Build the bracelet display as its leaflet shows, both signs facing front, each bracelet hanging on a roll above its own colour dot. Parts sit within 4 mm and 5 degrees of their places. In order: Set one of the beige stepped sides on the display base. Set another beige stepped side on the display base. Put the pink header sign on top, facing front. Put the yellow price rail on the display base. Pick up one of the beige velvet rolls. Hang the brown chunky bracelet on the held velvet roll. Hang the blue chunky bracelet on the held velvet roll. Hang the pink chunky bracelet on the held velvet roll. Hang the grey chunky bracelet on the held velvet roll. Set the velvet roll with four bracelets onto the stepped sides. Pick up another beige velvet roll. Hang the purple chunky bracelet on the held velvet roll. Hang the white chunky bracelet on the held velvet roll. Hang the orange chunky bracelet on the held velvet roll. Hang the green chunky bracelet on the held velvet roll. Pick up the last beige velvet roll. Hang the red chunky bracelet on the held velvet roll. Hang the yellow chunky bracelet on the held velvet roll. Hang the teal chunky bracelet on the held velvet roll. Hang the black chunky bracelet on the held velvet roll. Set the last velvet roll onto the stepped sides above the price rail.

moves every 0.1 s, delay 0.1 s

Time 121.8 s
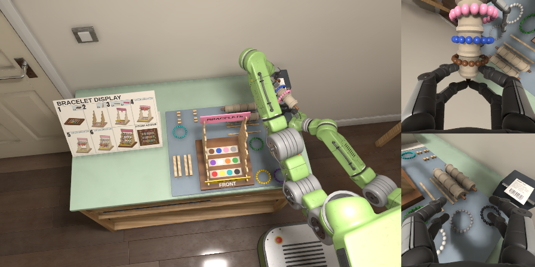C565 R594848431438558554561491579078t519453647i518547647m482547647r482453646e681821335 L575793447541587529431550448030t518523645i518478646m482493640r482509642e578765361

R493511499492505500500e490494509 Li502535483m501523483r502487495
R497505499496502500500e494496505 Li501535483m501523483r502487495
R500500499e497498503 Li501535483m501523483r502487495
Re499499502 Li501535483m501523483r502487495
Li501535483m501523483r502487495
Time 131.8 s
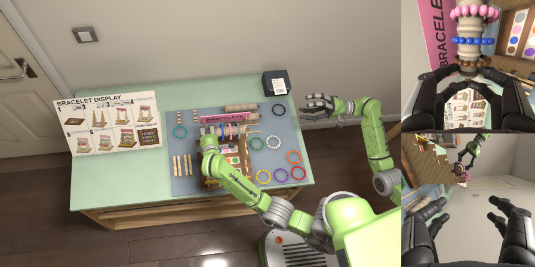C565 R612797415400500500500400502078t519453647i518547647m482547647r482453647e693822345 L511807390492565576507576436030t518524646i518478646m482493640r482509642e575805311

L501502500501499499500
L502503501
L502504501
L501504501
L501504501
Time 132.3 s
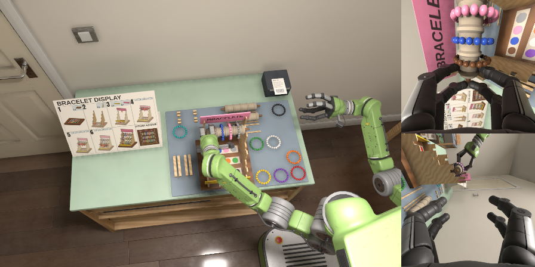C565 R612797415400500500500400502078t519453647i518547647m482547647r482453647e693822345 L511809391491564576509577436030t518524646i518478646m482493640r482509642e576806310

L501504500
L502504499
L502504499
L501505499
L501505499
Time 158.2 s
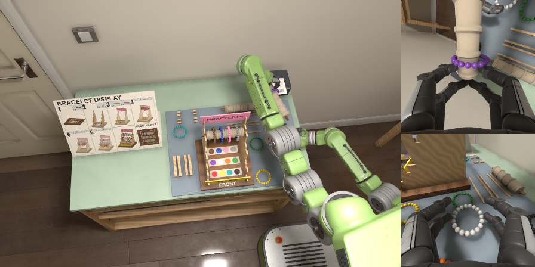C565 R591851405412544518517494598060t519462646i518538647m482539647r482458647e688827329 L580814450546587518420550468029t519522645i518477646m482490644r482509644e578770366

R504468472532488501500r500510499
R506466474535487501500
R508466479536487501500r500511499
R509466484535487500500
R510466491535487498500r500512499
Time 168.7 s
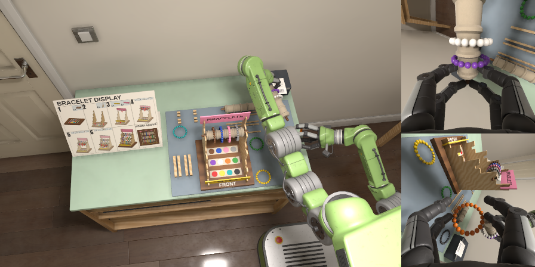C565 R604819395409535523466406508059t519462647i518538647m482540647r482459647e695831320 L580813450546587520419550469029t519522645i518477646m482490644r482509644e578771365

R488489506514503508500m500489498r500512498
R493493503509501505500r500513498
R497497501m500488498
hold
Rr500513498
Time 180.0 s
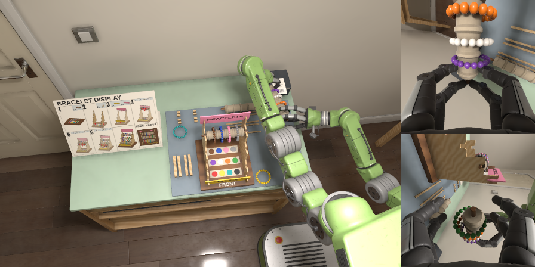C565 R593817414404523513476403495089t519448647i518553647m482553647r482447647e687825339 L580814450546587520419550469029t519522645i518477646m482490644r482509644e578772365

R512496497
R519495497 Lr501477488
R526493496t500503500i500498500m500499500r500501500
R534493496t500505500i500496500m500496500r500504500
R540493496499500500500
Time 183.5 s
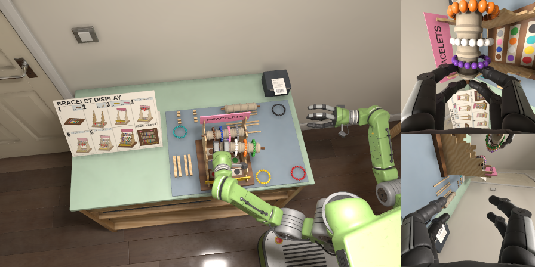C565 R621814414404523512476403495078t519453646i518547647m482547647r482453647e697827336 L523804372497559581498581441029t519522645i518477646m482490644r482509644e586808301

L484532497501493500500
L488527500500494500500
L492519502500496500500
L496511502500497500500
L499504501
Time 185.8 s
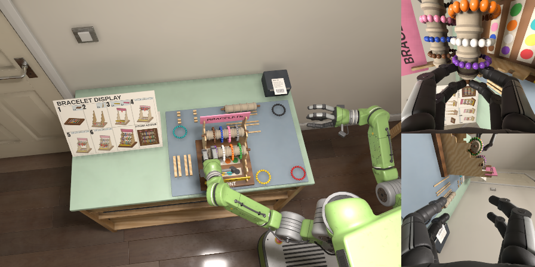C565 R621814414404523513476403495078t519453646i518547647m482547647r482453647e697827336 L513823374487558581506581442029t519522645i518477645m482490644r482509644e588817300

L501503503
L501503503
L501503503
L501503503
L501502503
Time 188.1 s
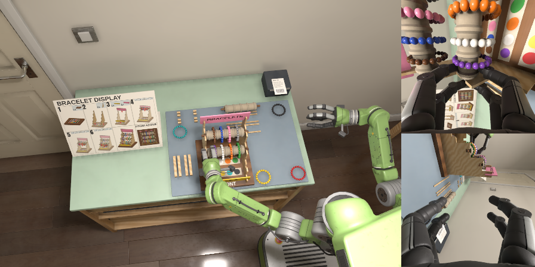C565 R621814414404523513476403495078t519453646i518547647m482547647r482453647e697827336 L513832378488558581506582443029t519522645i518477646m482490644r482509644e589819301

Lt500492498i500512497m500507498r500494498
Lt500501500i500500501m500499500r500501500
Lt500501500i500499500m500499500r500501500
Lt500501500i500499500m500499500r500501500
L501500500t500502500i500498500m500498500r500502500
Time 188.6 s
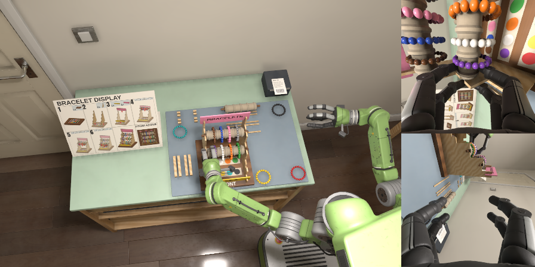C565 R621814414404523513476403495078t519453646i518547647m482547647r482453647e697827336 L513832378488558581506582443034t519524646i518474646m482488645r482511645e589819301

Lt500504500i500496500m500493500r500507500
Lt500506500i500495500m500485501r500515501
L501499499t500504500
Lt500500501i500499500m500491501
Lt500500501m500494501r500506501
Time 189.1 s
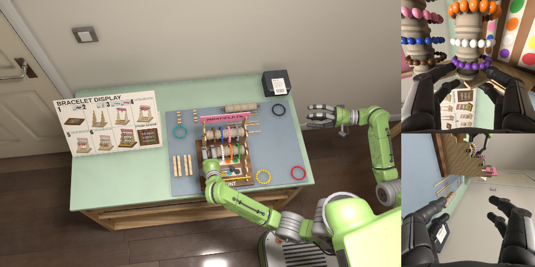C565 R621814414404523513476403495078t519453646i518547647m482547647r482453647e697827336 L513832378488558581506582443044t519530646i518470646m482475646r482524646e589819301

L501498498r500504501
L500498497
L500498497
L500498498
hold
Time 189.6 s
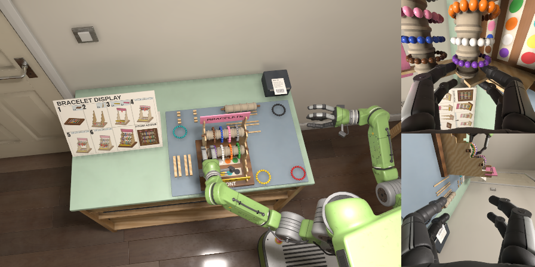C565 R621814414404523513476403495078t519453646i518547647m482547647r482453647e697827336 L513832377488558581506582443044t519530647i518470646m482471646r482529647e589819300

hold
L501499499
hold
L501498498
L502495494
L502492489
L503487482
L503483477t500501500i500499500m500498500r500502500
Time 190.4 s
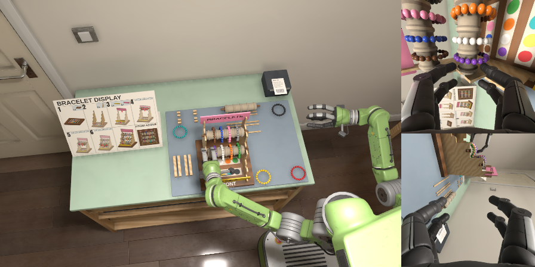C565 R621814414404523513476403495078t519453646i518547647m482547647r482453647e697827336 L513829374488558581506582443044t519530647i518470646m482471646r482529647e590819300

L505483479500501501500
L506481485500502502500
L514475495498504504500
L522466505497507506500
L531459515496511509500
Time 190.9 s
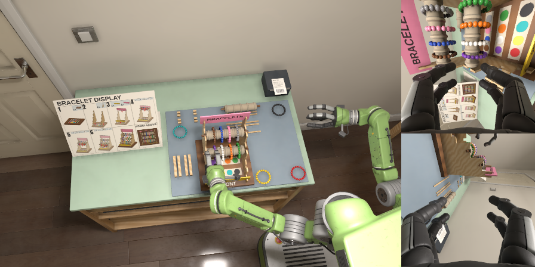C565 R621814414404523513476403495078t519453646i518547647m482547647r482453647e697827336 L518818367488558580500581441045t519530647i518469646m482469646r482531647e592816298

L536456521496513511500
L539457527496514513500e495490511
L540460530496515513500e491491515
Re500500501 L541464533496516513500e487493520
L541466535496518514500e488489525
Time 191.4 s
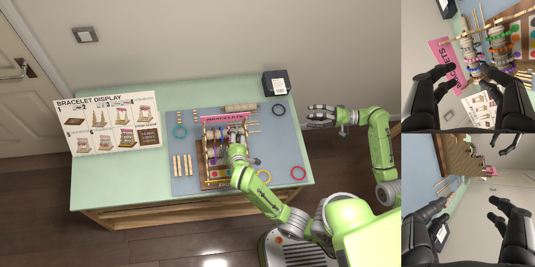C565 R621814414404523513476403495078t519453646i518547647m482547647r482453647e697828336 L537797380494563578468573439045t519530647i518469646m482469646r482531647e590810302

L541472538496519515500e491486527
L541476540496520516500e494485530
L541483541496521517500
L540490542496523518500
L537499541496524519500
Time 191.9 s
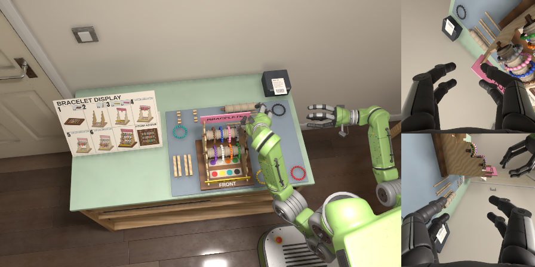C565 R621814414404523513476403495078t519453646i518547647m482547647r482453647e697827335 L559785402502569573429552453045t519530647i518469646m482469646r482531647e586804317

L532506540496525519500
L527513537497525519500
L522519534497525519500
L517525531497526519500
L514529528496526519500
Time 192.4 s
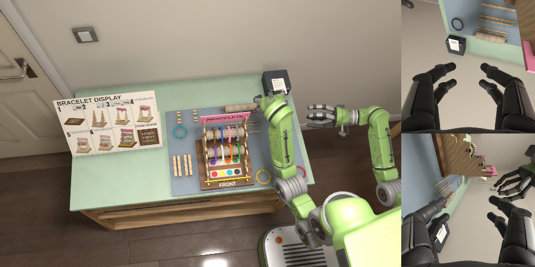C565 R621814414404523513476403495078t519453646i518547647m482547647r482453647e697827335 L574791422508576565402519490045t519530647i518469646m482469646r482531647e588802334

L510532526496526519500
L507535524496526519500
L504538522496526518500
L502540520495527518500
L500541518493527518500
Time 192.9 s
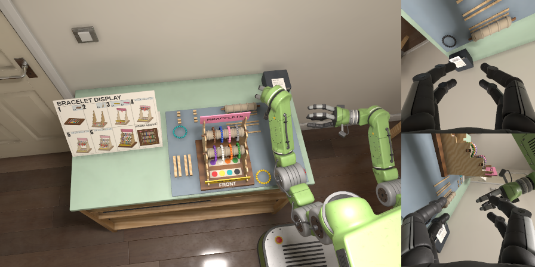C565 R621814414404523513476403495078t519453646i518547647m482547647r482453647e697827335 L579810436510584553408487537045t519530647i518469646m482469646r482531647e590805344

L498542517493528517500
L497542516494528517500
L496543515494528518500
L495543514494529518500
L494543513494528517500
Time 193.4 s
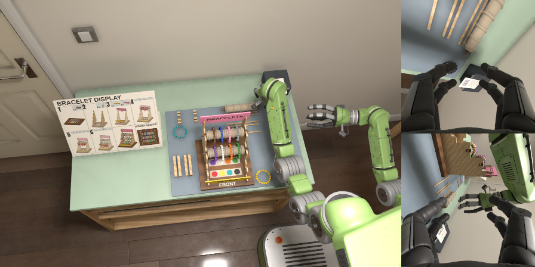C565 R621814414404523513476403495078t519453646i518547647m482547647r482453647e697827335 L578832445505593537447471580045t519530647i518469646m482469646r482531647e591807353

L494538511495525514500
L495531508495520511500
L496521505496514508500
L497513502497509505500
L498506500
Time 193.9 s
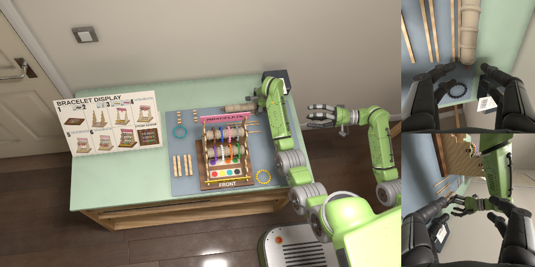C565 R621814414404523513476403495078t519453646i518547647m482547647r482453647e697827335 L576849450498596527487473595045t519530647i518469646m482469646r482531647e592806359

hold
hold
hold
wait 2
L499499499
hold
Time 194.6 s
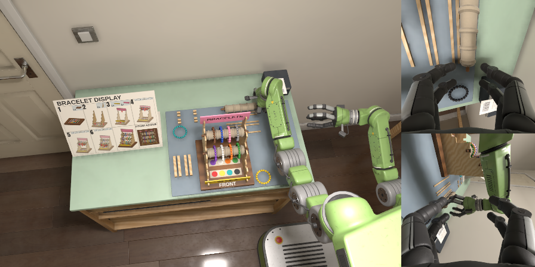C565 R621814414404523513476403495078t519453646i518547647m482547647r482453647e697827335 L576850450497596527489473596045t519530647i518469646m482469646r482531647e592805359

hold
hold
L500507500
L500516502501500501500
L500521504
L500522505t500496500i500502500m500502500r500497500
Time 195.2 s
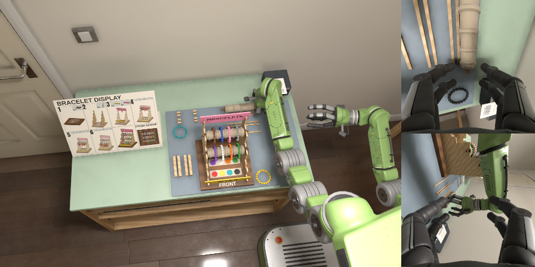C565 R621814414404523513476403495078t519453646i518547647m482547647r482453647e697827335 L575853451497596527489473596045t519530647i518469646m482469646r482531647e592806359

L500518504t500491500i500508500m500508500r500491500
L500512503t500487500i500512500m500512500r500488500
L500506501t500494500i500512500m500512500r500488500
Lt500500499i500499500m500505500r500494500
Lm500505500r500496500
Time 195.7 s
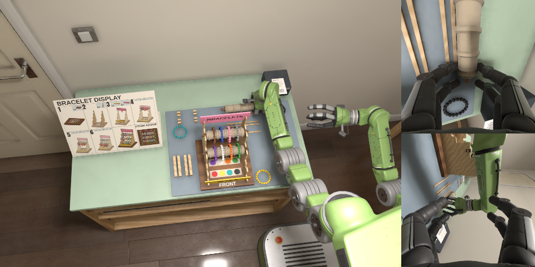C565 R621814413404523513476403495078t519453646i518547647m482547647r482453647e697827335 L575861454496596528489472595032t519523648i518475647m482480646r482519647e592806360

Lt500485495i500516495m500512495r500487495
Lt500474491i500531488m500526488r500473487
Lt500468485i500542479m500534479r500465478
R501500497 L501500497m500528484r500473484
R500503494497500498500 L501496497t500471486m500526485r500477486
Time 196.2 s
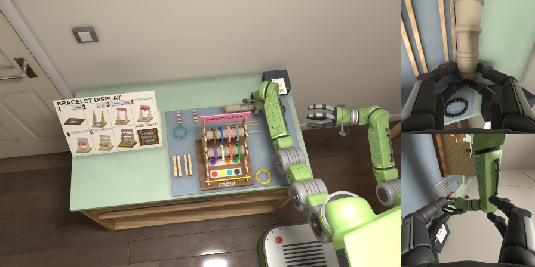C565 R621814414404523513476403495078t519453646i518547647m482547647r482453647e697827335 L575861454496596528490472595029t519521646i518475646m482489643r482508643e592806360

R499507490492500495500 L501490498t500471487i500539481m500525487
R497515481485499490500 L500482499t500472487m500524487r500478487
R497523473478498486500 L500476499499499499500t500477491i500531487m500517492r500485492
R497527468475497483500 L501469499498495497500t500480492i500528489m500514494r500488494
R497528466473497482500 L502465498497490493500t499477491i500532487m500517492r500485493
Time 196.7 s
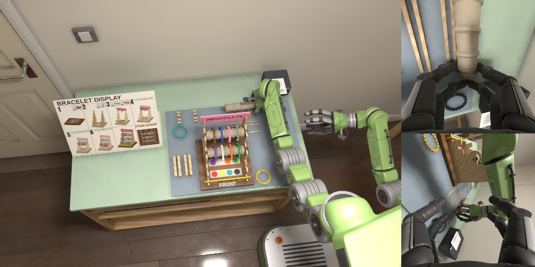C565 R620823404409541503460410519078t519453646i518547647m482547647r482453647e696826333 L575854453497596527488473596030t519521647i518475646m482490643r482508643e592803362

R497528465473497481500 L502464498495485488500t499475489i500535484m500520490r500482490e491476513
R497529465472497481500 L501466497494480484500t500472488i500538482m500523488r500479488
R496529465472497481500 L501466497493478483500m500522488
R496529464473497480500 L501467496492477482500t500473488i500537482r500480489
R496527463473497480500 L501466496492477482500i500536483m500521489
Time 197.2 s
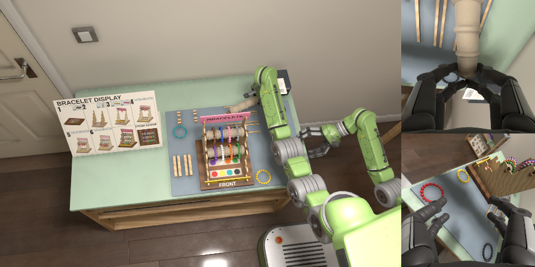C565 R619838387425562475436443551078t519453646i518547647m482547647r482453647e692822334 L576838453512597520457487589029t519521647i518475646m482490643r482508643e587792366

R496526464474498481500 L501465496493478482500t499474489i500535484m500520490r500481490
R496522470477499483500 L501464496493478482500
R496517475482499486500 L501463496493478482500
R497511483488499491500 L501461496493479482500t500475489i500534485m500519490r500483491
R499507489493499495500 L500461495493479482500
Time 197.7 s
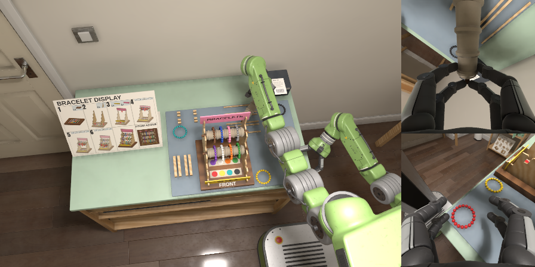C565 R617851370448564444423492563078t519453646i518547647m482547647r482453647e687816337 L577820451536591518425518564029t518521647i518476646m482490643r482508643e579776368

R501503494496500498500 L499460495493479482500
L499460495493479481500m500518491e487482495
R501499499500500500500 L499461495493479481500e488490495
L499464494492479482500e489495492
L499466494492478481500e491499491
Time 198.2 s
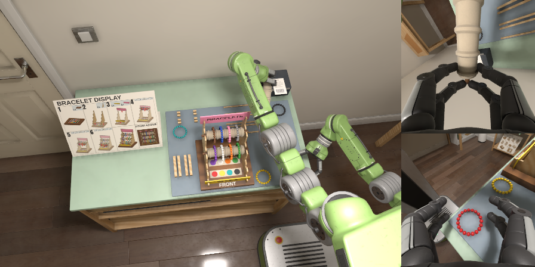C565 R616852367451563439422500563078t519453646i518547647m482547647r482453647e685815337 L576797450559576527419554524030t519521647i518476646m482490643r482508643e571766364

L499469493492479481500
L499472493492479481500
Re499499502 L499474493492479481500e496511486
L500477493493480481500
L500480494493482483500r500484492
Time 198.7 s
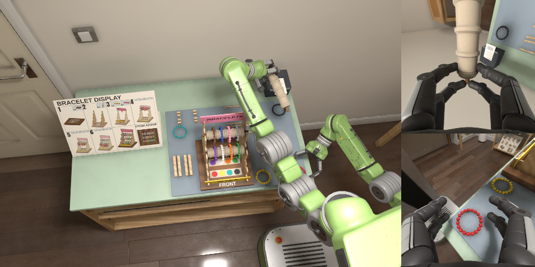C565 R616853367451563439422500563078t519453646i518547647m482547647r482453647e685815337 L575781448569559543441579485029t519521647i518476646m482490643r482508643e569770356

L501485495494486487500
L502491497496491492500
L501495498499496496500
hold
hold
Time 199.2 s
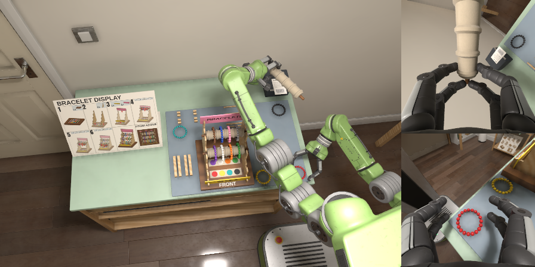C565 R616852367451563439422500563078t519453646i518547647m482547647r482453647e685815337 L575776446569551552459586470029t519521647i518476646m482490643r482508643e569772353

hold
hold
hold
L503499498
L504499498
hold
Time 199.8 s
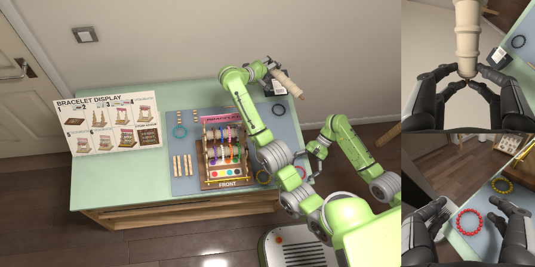C565 R616852367451563439422500563078t519453646i518547647m482547647r482453647e685815337 L575776446569550552459586470029t519521647i518476646m482490643r482508643e570773352

hold
L501499499499500499500
R501501500
R501507500 L501499498500500500500
R501513500
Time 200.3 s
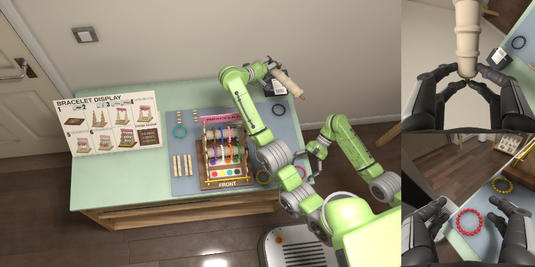C565 R616853367451563439422500563078t519453646i518547647m482547647r482453647e685815338 L575776446570550551460586470029t519521647i518476646m482490643r482508643e569772353

R501517500
R501517500t500503501i500498500m500498500r500502500
R501515499t500506501i500495500m500496500r500508500
R501510499r500505500
R501505499t500504500i500495500m500496500r500505500
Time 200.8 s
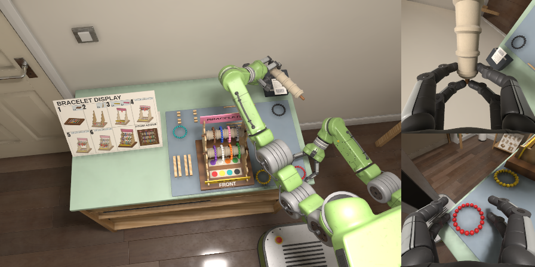C565 R616861367451562439422500563070t519458647i518544647m482544647r482457647e685819338 L575776446569550552459586470029t519521647i518476646m482490643r482508643e570773352

Rt500504500i500495500m500495500r500505500 Lm500517492r500485493
Rr500505500e501505499
Ri500497500 L501499500
hold
hold
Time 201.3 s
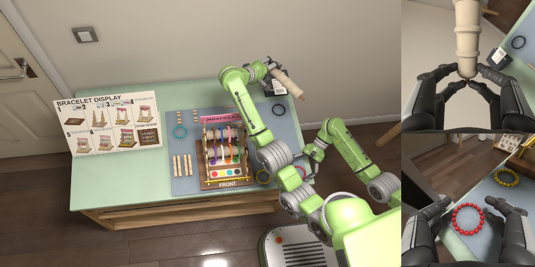C565 R616862367451563439422500563061t519461647i518539647m482544647r482456647e685819338 L575776446569550552459586470029t519521647i518476646m482490643r482508643e569773353

R502501498
R502500498t500501500i500499500m500499500r500501500
Rt500505499i500492499m500492499r500507499
Rt500511498i500484497m500484498r500515498
Rt500514497i500479496m500477497r500522497
Rt500495500i500506500m500496500r500503500
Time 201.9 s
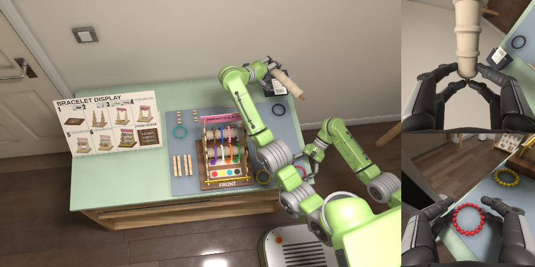C565 R616862367451563439422500563043t519469646i518528645m482541646r482460646e685819338 L575776446569550552459586470029t519521647i518476646m482490643r482508643e569773353

Ri500513502
Rm500496500
hold
R501498499m500495500r500504500
R501492499m500494500r500505500 Li500533485m500516493
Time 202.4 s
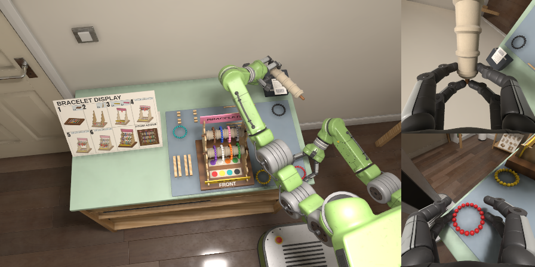C565 R616862367451563440422500563059t519462646i518537646m482541646r482459646e685819338 L575776446569550552459586470029t519521647i518476646m482490643r482508643e569773353

R501483500501500501500
R500470501504500502500m500493500r500506500
R498459503508499504500r500507500e500491499
R496452507515498509500m500493500e501493496
R494449512522497513500r500508500
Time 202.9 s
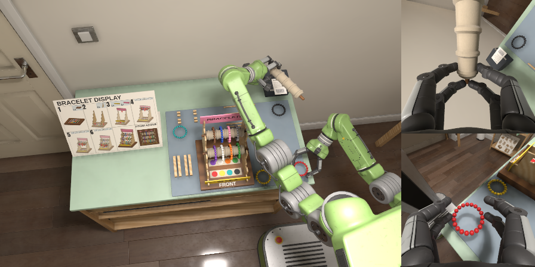C565 R615845369447567447422487561060t519462646i518538646m482540647r482459647e686816336 L575776446569550551459586470029t519521647i518476646m482489644r482508643e569773353

R495447515526497515500m500492499r500508500 Lt500476489r500486493
R496449516527497516500r500509499
R497450517527497516500m500491499r500509499
R498450519528497515500r500510499
R499451521528496515500m500491499
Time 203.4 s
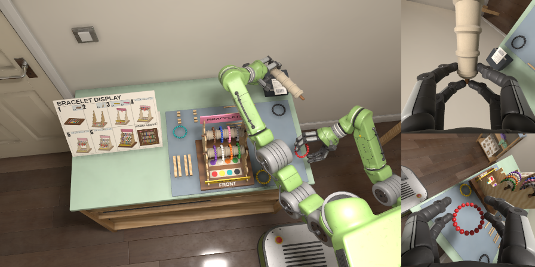C565 R612820378432569475428444541060t519462646i518538646m482540647r482460647e688815334 L575776446569550551459586470029t519521647i518476646m482489644r482508643e569773353

R499451522527496515500m500490499r500510499
R499452523527496514500r500511499
R499452524527496514500
R498454524526496514500m500489498
R497457524524496513500r500512498
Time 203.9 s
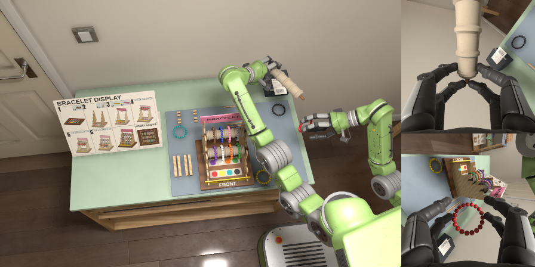C565 R610792393415552503448415496060t519462646i518538646m482540647r482460647e687813342 L575776446569550552459586470029t519521647i518476646m482489644r482508643e569773353

R497464522520497511500
R497472517516497508500m500488498r500513498
R498481511511498506500m500488499
R499487506506499504500m500487499r500513498
R500494502503500502500
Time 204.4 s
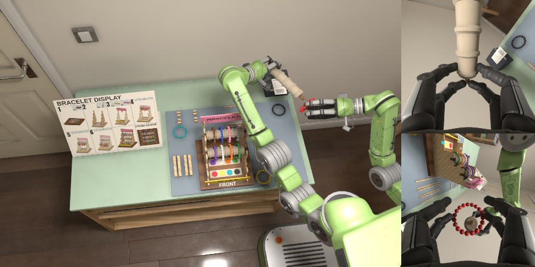C565 R608779402409539510460413472060t519462646i518538646m482540646r482460647e686811348 L575776446569550552459586470029t519521647i518476646m482489644r482508643e569773352

Rr500514498
Rm500486498
Rm500485498
R501499500r500514498
R497499507498500500500
R491498514497499500500m500484498r500515498
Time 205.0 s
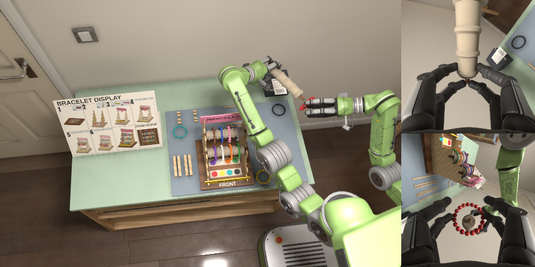C565 R608778403408538511460413470060t519462646i518538646m482540647r482461647e685811348 L575776446569550552459586470029t519521647i518476646m482489644r482508643e569773352

R484499522
R480499529499500500500m500483498
R478500532
R478499531m500483498r500516498
R478499531
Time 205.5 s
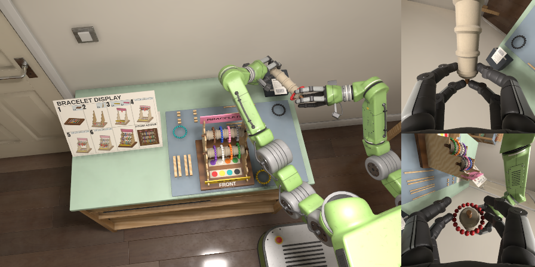C565 R597778417408539508460412473060t519462646i518538646m482540647r482460647e679802360 L575776446569550552459586470029t519521647i518476646m482489644r482508643e569773352

R478499530m500482498
R480499528
R483500525r500517497
R487501519m500482497
R491503513t500497500i500504500m500485498r500514498
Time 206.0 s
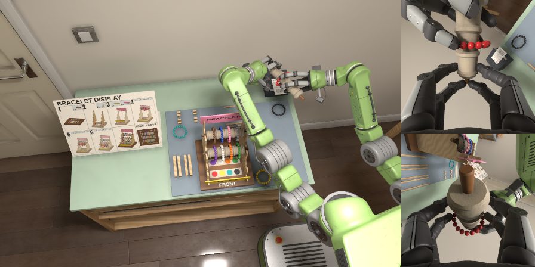C565 R587778431408539508461412473060t519462646i518538646m482540647r482460647e673794367 L575776446569550552459586470029t519521647i518476646m482489644r482508643e570773352

R495504507t500491500i500510500m500491499r500508499
R499504502t500486500i500515500m500499500r500501500
R501502500m500502500r500498501
Rm500503501r500495501 Lt500475489i500534484
Rm500504501r500493501
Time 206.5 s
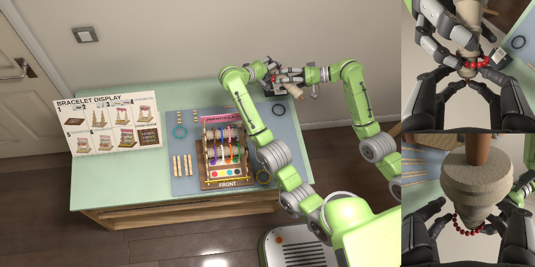C565 R584780436408539509461412473087t519448646i518551647m482542647r482459647e672792369 L575776446569550552459586470029t519521647i518476646m482489644r482508643e570773352

Rm500505500r500491499
Rm500507499r500492499
Rm500507499r500494499
hold
Rm500503500r500498500
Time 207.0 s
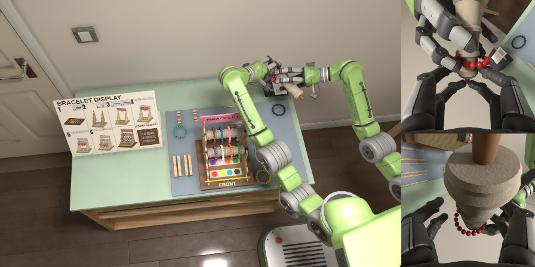C565 R584780436408539509460412473089t519447646i518553647m482550647r482449647e672792369 L575776446569550552459586470029t519521647i518476646m482489644r482508643e570773352

R502499498
Re498502504
hold
hold
R502499498
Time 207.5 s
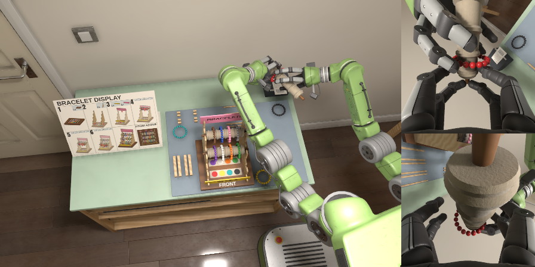C565 R584780436408539509460412473089t519447646i518553647m482553647r482447647e672793369 L575776446569550552459586470029t519521647i518476646m482489644r482508643e570773352

hold
L502499498499500499500
R503498499 L502501499497500498500
R507497498 L501501499
R512495498
R519492497
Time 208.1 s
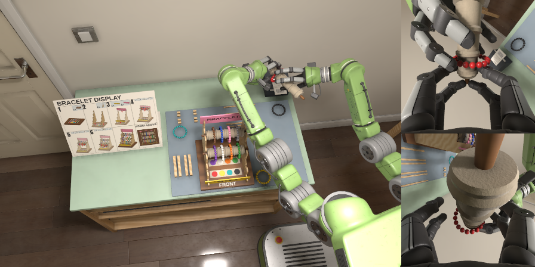C565 R585779435408539509460412473089t519447646i518553647m482553647r482447647e672793369 L575777446570550550461586468029t519521647i518476646m482489644r482508643e569772353

R527487496
R532486494499500499500t500505500i500495500m500496500r500505500
R531485490498499499500
R529487480493499498500m500496500
R525489466487499496500t500503500i500495500m500495500r500505500
